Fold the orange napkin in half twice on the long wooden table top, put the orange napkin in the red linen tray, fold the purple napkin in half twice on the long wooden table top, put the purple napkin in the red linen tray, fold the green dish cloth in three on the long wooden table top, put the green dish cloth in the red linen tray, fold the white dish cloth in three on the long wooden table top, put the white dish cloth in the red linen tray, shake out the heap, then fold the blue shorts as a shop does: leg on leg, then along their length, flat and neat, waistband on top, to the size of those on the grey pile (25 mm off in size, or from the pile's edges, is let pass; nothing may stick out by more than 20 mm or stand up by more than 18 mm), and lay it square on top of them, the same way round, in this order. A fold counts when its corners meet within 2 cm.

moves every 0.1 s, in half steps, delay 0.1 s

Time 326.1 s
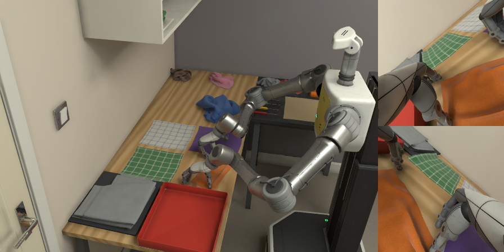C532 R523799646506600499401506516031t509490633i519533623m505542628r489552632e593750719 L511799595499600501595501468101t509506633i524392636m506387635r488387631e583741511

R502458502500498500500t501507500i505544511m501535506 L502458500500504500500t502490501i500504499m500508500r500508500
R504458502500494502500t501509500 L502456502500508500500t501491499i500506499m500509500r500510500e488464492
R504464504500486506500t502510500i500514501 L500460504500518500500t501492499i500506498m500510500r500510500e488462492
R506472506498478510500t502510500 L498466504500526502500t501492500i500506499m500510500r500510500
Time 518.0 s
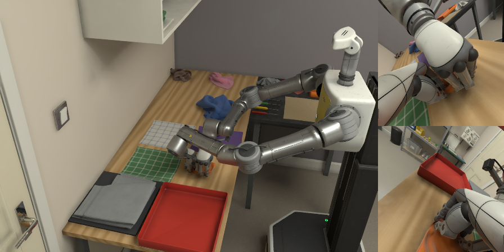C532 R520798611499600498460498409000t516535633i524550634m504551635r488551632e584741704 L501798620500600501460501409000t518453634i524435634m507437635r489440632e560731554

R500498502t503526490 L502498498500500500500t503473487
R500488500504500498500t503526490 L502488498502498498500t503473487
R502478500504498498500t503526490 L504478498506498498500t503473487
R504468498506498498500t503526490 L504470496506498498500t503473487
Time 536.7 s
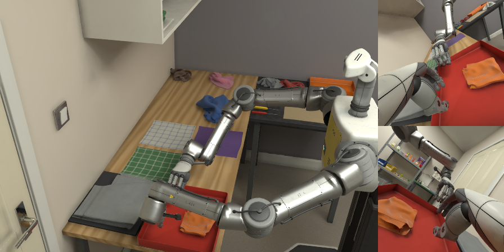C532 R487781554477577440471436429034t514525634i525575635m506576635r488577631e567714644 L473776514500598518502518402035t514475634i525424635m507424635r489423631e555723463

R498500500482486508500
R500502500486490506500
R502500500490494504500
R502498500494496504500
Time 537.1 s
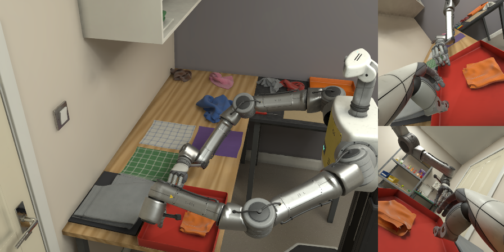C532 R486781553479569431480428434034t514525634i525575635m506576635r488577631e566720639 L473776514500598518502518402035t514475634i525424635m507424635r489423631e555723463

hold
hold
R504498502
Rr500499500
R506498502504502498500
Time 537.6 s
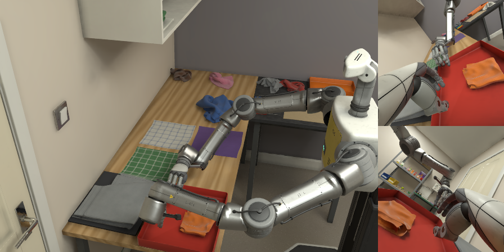C532 R486781553479568430481427435034t514525634i525575635m506576635r488577631e566721638 L473776514500598518502518402035t514475634i525424635m507424635r489423631e555723463

R506496500510504496500
R506494500516506494500
R508494498520508492500
R510494496522508492500
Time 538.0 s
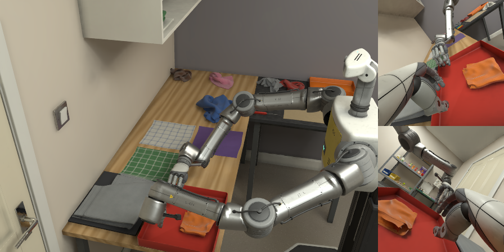C532 R486781553479576438475435429034t514525634i525575635m506576635r488576631e566715641 L473776514500598518502518402035t514475634i525424635m507424635r489423631e555723463

R510494496524508492500
R512494496526510490500
R512496496526510490500
R512496496526510490500
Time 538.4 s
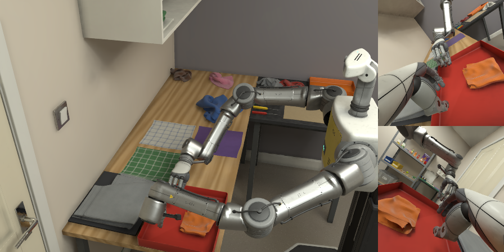C532 R488781553481587454465451420034t514525634i525575635m506576635r488576631e565706642 L473776514500598518502518402035t514475634i525424635m507424635r489423631e555723463

R512496494526510490500
R512496494526510490500
R512498494522514490500
R514498494516520490500
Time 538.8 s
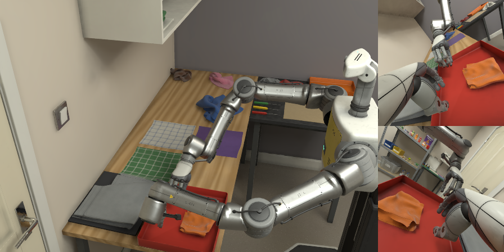C532 R490781552485595472455468416034t514525634i525575635m506576635r488576631e564697638 L473776514500598518502518402035t514475634i525424635m507424635r489423631e555723463

R516500496510524492500
R516502496508526492500
R514502496508526492500
R514500494510526492500
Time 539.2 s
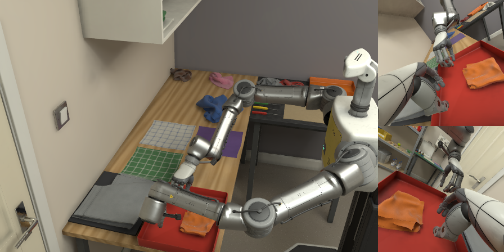C532 R492782551488597481438478424034t514525634i525575635m506576635r488576631e566708644 L473776514500598518502518402035t514475634i525424635m507424635r489423631e555723463

R514502492510526492500
R514504492508528494500
R514504494508528494500
R516504494508526492500
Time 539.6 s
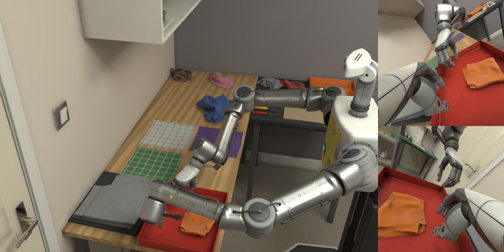C532 R495783550491599490423486438034t514525634i525575635m506576635r488576631e566713643 L473776514500598518502518402035t514475634i525424635m507424635r489423631e555723463

R516506492508526492500
R516508492508526492500
R516508492508526492500
R516510494506528494500
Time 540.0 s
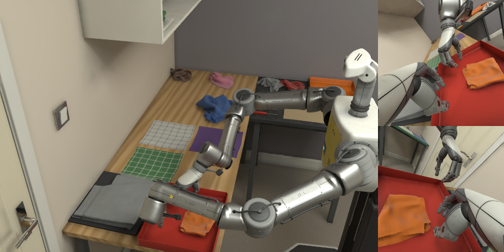C532 R498785548496600497412495453034t514525634i525575635m506576635r488576631e565715638 L473776514500598518502518402035t514475634i525424635m507424635r489423631e555723463

R516514494504528496500
R516518494502526498500
R514518494502524498500
R512516496502518498500
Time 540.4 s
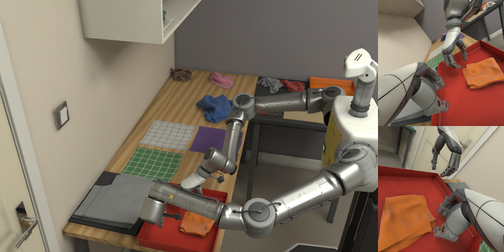C532 R501789547498600499404498471034t514525634i525575635m506576635r488576631e565719634 L473776514500598518502518402035t514475634i525424635m507424635r489423631e555723463

R508512498502512500500
R506506498500506500500
hold
hold
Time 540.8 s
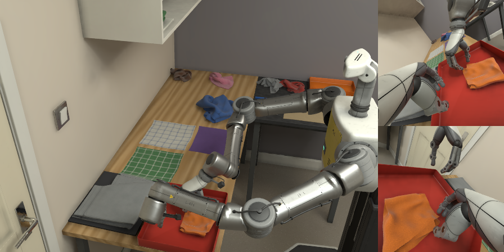C532 R501791546499600499403499477034t514525634i525575635m506576635r488576631e565721632 L473776514500598518502518402035t514475634i525424635m507424635r489423631e555723463

R502500500500502500500
R502504500500506500500
R502510498500508500500
R502512496500508502500
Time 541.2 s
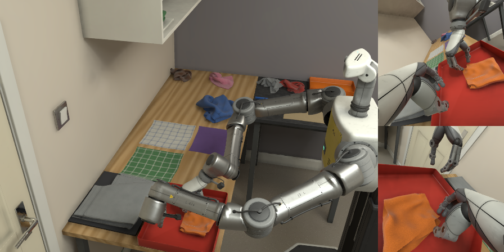C532 R501792546499600500402499480034t514525634i525575635m506576635r488576631e565722631 L473776514500598518502518402035t514475634i525424635m507424635r489423631e555723463

R504516496500508502500
R504518500500508500500
R502518502500506500500
R502514502e500506488
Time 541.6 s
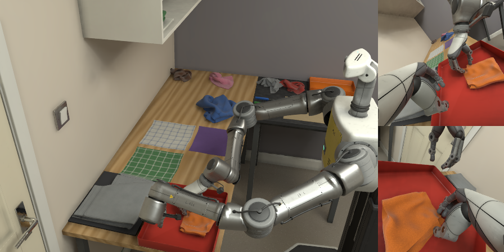C532 R501796545499600500401499486034t514525634i525575635m506576635r488576631e566726628 L473776514500598518502518402035t514475634i525424635m507424635r489423631e555723463

R502512500
R502508500
R504506502t500501500r500499500
Rt500506499i500497499m500498499r500496500
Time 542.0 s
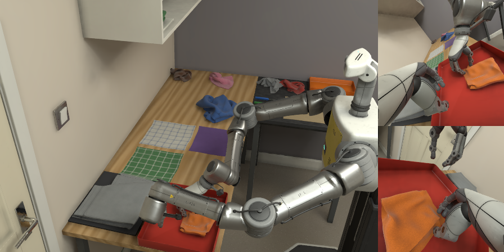C532 R502797545499600500401499486034t515526634i525575635m506576635r488576631e566725628 L473776514500598518502518402035t514475634i525424635m507424635r489423631e555722464

Rt501511498i499494499m500497499r500495500
Rt501514497i499493498m500496499
Rt500510498r500498500
Rt499503500i500498500r500498500
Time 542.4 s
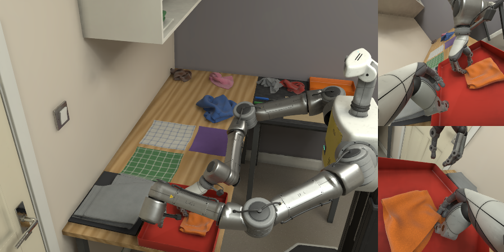C532 R501798545499600500401499486017t517538631i524569633m506572634r488571631e566726628 L473776514500598518502518402035t514475634i525424635m507424635r489423631e555722464

Rt499498501r500498500
Rt499499501i500499501m500499501r500497500
Rt500509498i500494499m500496500
Rt501519493i499488496m500492498r500498500
Rt501519493i499488497m500492498r500497500
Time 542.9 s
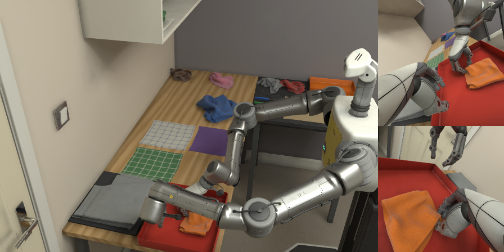C532 R501798545498600500401498486005t518544630i524563633m506568634r488567631e566726628 L473776514500598518502518402035t514475634i525424635m507424635r489423631e555722464

Rt500514494i499490497m500494498r500497500
Rt500512495m500496499r500497500
Rt500513495i499490497m500495499r500497500
Rt500514495i499489497
Rt500514495m500495499r500498500
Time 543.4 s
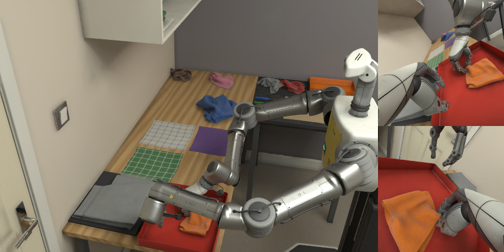C532 R501798545498600500401498486000t518547630i524562634m507564634r489563631e566726628 L473776514500598518502518402035t514475634i525424635m507424635r489423631e555722464

Rt501515494i499488496m500494498r500497500
Rt501516493i498487496m500493498
Rt501516493r500498500
Rt501517493r500498500
Rt501518492i499486495m499493497
Rt501518492r500498500
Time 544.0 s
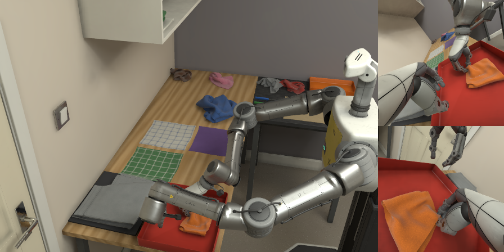C532 R501798545498600500401498486000t518546631i524561635m507562634r489559631e566726628 L473776514500598518502518402035t514475634i525424635m507424635r489423631e555722464

Rt501519492
Rt501519492m500492497
Rt501519492
Rt501519492
Rt502519491i497485494r500499500
Rt502520491
Rt502520491
Rt502520491
Rt502520491 L504498504t500499500i500502500m500501500r500502500
R502504502t502520491 L510498506t501496500i500505500m500504500r500505500
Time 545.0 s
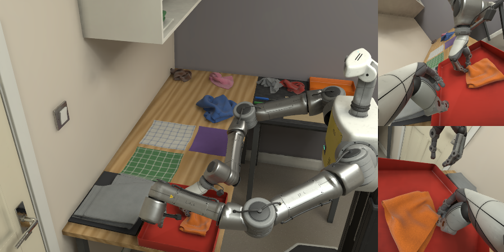C532 R501798545498600500401498486000t518546632i524561635m507562635r489557631e566726628 L473776514500598518502518402035t514475634i525424635m507424635r489424631e555722464

Rt502520491 L516498510502502500500m500504500r500505500
R502504502t502520491 L524500514506502500500t501496500i500505500m500505500r500505500
R500504504t502520491 L530502520508504500500t501497500i500505500m500505500r500505500
Rt502520491 L536504524508506500500t500497500i500505500m500505500r500505500
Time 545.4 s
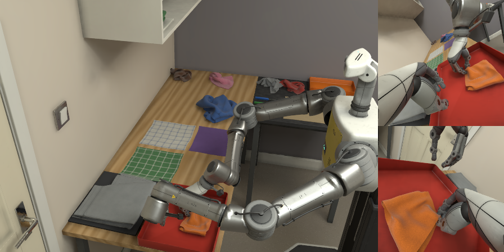C532 R501798545498600500401498486000t518546632i524561635m507562635r489557631e566726628 L476776516500598520501520402025t515471634i525430635m506429635r489430631e557725460

R498502504t502520491 L538504526510506500500t501497500i500505500m500505500r500505500e512516484
Rt502520491 L538508526510504500500t501497500i500505500m500505500r500505500e514514482
R498502502t502520491 L538508524510506498500t501496500i500505500m500505500r500505500
R498502502t502520491 L538510524510506498500i500506500m500505500r500505500
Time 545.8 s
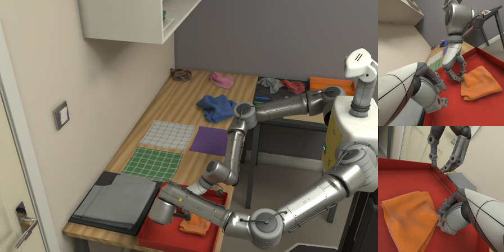C532 R501798545498600500401498486000t518546632i524561635m507562635r489557631e566726628 L484778522501597526497526404015t516467634i525436636m506436635r489436631e561728455

Rt502520491 L538510526512506500500t501496500i500506500m500505500r500505500
R498502504t502520491 L538512524510506500500t501496500i500506500m500505500r500505500
Rt502520491 L536512522510506500500i499505499m500505500r500505500
R498502504t502520491 L534512524510506498500t501496500m500504500
